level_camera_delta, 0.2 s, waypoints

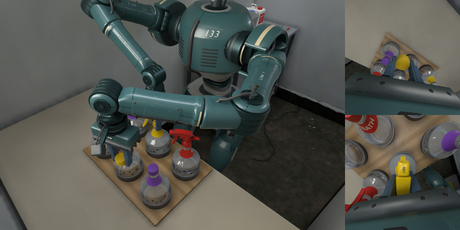R -68 596 638, -2 100 0, -42 0 91, 31. L -143 498 397, 0 100 0, -91 0 41, 32. Base. Camera 748, -1 65 76, 100 1 0

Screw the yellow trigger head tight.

R503516501499530499469 L500500499500500500468 B500500500
